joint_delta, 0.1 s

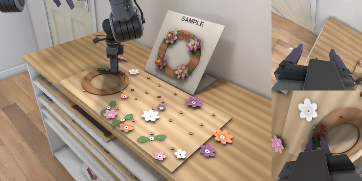R joints 3 12 -36 83 -50 -75 153, 306 -89 34, -4 -4 -100, -92 -38 5, 26. L joints 5 2 30 99 -53 -75 24, 507 380 222, 45 0 -89, 0 -100 0, 94. Torso joints 786. Base. Camera -539 -684 612, 72 40 -57, 49 -87 0

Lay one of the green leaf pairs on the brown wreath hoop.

R502507487497521512492515 B500500500
